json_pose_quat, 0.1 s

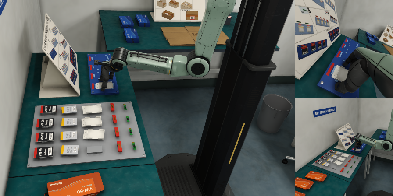R 489 -260 25, 23 -1 -97, -5 -100 0, 45, tips 19 10 149, 19 98 150, 8 52 89, -14 48 79. Base. Camera 628 1054 911, -23 -77 -59, -97 21 9
{"arm": {"position": [0.489, -0.260, 0.025], "rotation": [0.004, 0.993, -0.024, 0.114], "gripper": 0.045, "thumb": [0.019, 0.010, 0.149], "index": [0.019, 0.098, 0.150], "middle": [0.008, 0.052, 0.089], "ring": [-0.014, 0.048, 0.079]}, "base": [0.000, 0.000, 0.000]}

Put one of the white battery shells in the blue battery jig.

{"arm": {"position": [0.489, -0.260, 0.029], "rotation": [0.005, 0.993, -0.024, 0.114], "gripper": 0.043, "thumb": [0.019, 0.013, 0.149], "middle": [0.008, 0.052, 0.090], "ring": [-0.014, 0.049, 0.079]}}
